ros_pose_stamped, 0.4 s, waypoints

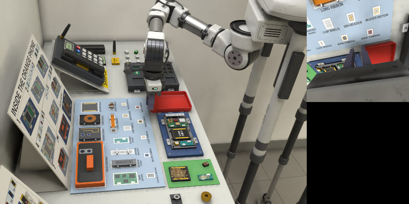R 566 181 53, 1 0 -100, 23 -97 1, 21. Base. Camera 538 1168 777, 1 -81 -58, -100 -7 7
pose: {position: {x: 0.5665, y: 0.1808, z: 0.0530}, orientation: {x: 0.993, y: 0.115, z: 0.006, w: 0.002}}
gripper: {position: 0.0205}
base: {forward: 0.0000, left: 0.0000, turn_left: 0.000}

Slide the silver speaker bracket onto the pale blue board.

pose: {position: {x: 0.4726, y: 0.1991, z: 0.0490}, orientation: {x: 0.993, y: 0.115, z: 0.000, w: 0.002}}
gripper: {position: 0.0199}
base: {forward: -0.0001, left: -0.0001, turn_left: 0.000}
